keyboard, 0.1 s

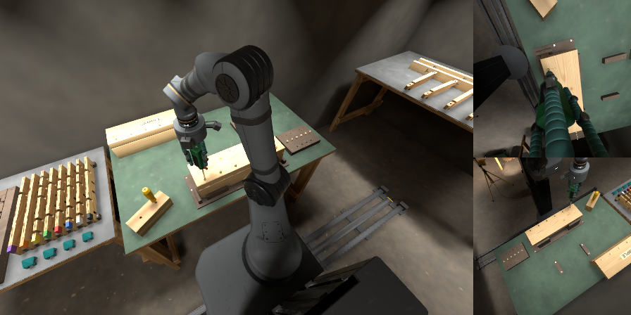R -150 583 455, 1 100 0, -84 0 55, 49. Base. Camera 866, 0 78 62, 100 0 0

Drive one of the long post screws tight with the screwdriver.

> x9
